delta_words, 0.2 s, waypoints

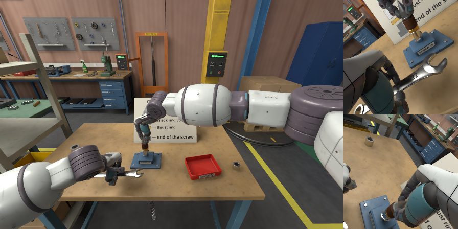R -140 434 558, 0 100 0, -68 0 74, 6, tips 22 40 153, 24 77 154, 8 56 79. L -256 542 420, -5 100 2, 6 2 -100, 6, tips 25 -39 133, 26 -77 135, 9 -55 79. Base. Camera 594, 0 47 88, 100 0 0

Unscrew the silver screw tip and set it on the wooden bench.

R left 1 up 1 away 1 ccw 17 close 6t502520494i503482494m500500500 L near 1 close 6t501490496i502510496m500500500 B500500500
